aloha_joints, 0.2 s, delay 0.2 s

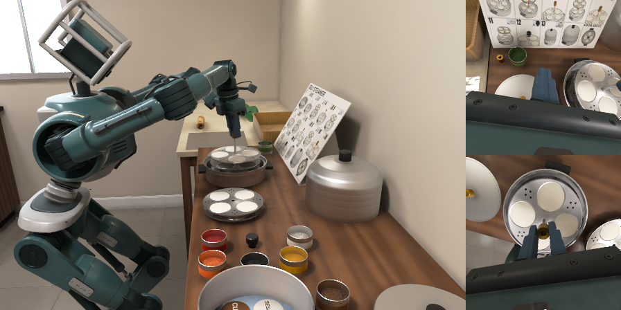R joints 114 10 -94 79 -73 87 38, 487 26 978, 15 8 -99, 51 -86 0, 19. L joints 105 65 -83 126 -112 69 53, 498 215 998, 75 -18 -64, -23 -97 0, 0. Torso joints 248. Base. Camera 423 -1134 1315, 4 94 -34, 100 -5 -2
[1.825, 1.141, -1.457, 2.198, -1.952, 1.208, 0.917, 0.00, 1.998, 0.173, -1.644, 1.374, -1.268, 1.523, 0.666, 0.17, 0.248, 0.000, 0.000, 0.000]

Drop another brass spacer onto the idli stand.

[1.825, 1.141, -1.457, 2.198, -1.952, 1.208, 0.917, 0.00, 1.926, 0.191, -1.692, 1.450, -1.334, 1.436, 0.710, 0.10, 0.248, 0.000, 0.000, 0.000]
